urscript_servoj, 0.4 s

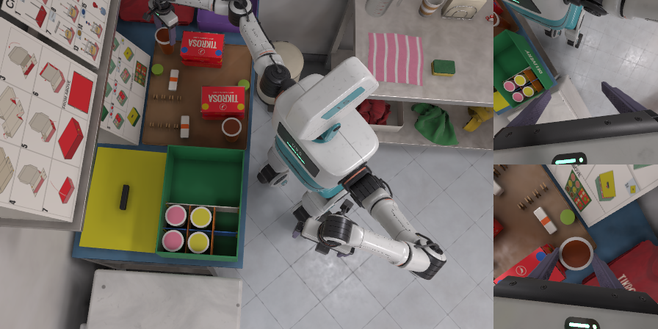R joints 103 108 -100 60 -91 87 -53, 184 -776 143, 9 1 -100, 9 -100 0, 78. L joints 161 52 -114 102 -41 115 -98, 298 272 495, 0 0 -100, -50 87 0, 128. Torso joints 397. Base. Camera 594 260 1836, -19 -22 -96, -80 60 3
servoj([1.7974, 1.8881, -1.7376, 1.0465, -1.5843, 1.5229, -0.9276]) # right
rq_move(99) # right
servoj([2.8152, 0.9062, -1.9875, 1.7785, -0.7150, 2.0040, -1.7115]) # left
rq_move(0) # left
set_torso([0.397])
set_base([0.000, 0.000, 0.0000])

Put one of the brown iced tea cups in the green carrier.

servoj([1.7770, 1.9723, -1.5374, 1.4290, -1.6143, 1.7104, -0.7919]) # right
rq_move(111) # right
servoj([2.8161, 0.9062, -1.9870, 1.7754, -0.7145, 2.0064, -1.7127]) # left
set_torso([0.396])
